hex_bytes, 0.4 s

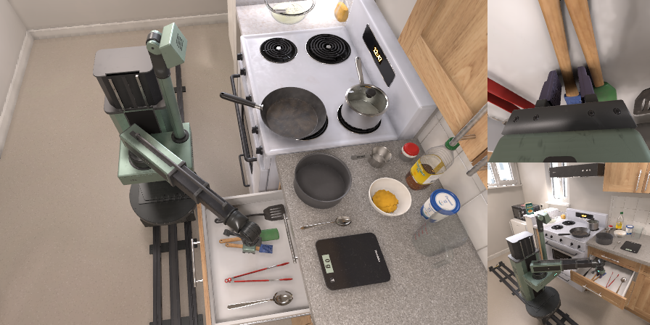R 31 1407 429, 0 100 0, 10 0 100, 31. Camera 1423, 0 85 52, 100 0 0

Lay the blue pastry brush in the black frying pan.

8018007ED800800800FFF
